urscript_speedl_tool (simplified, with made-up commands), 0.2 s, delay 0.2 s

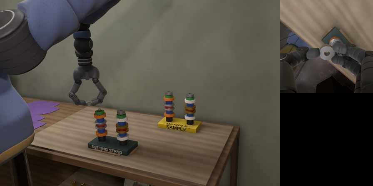R -241 405 1212, 0 100 -1, 97 0 26, 25, tips 0 -25 158, 15 22 160, -15 22 160. Base. Camera 612, -1 29 96, 100 5 0

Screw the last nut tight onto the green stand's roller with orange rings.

speedl(in_tool([-0.061, 0.045, 0.040, 0.00, 0.01, -1.05]), a=5)
rq_move(237)
set_thumb([0.000, 0.000, 0.000])
set_index([0.000, 0.000, 0.000])
set_middle([0.000, 0.000, 0.000])
set_base([0.000, 0.000, 0.00])
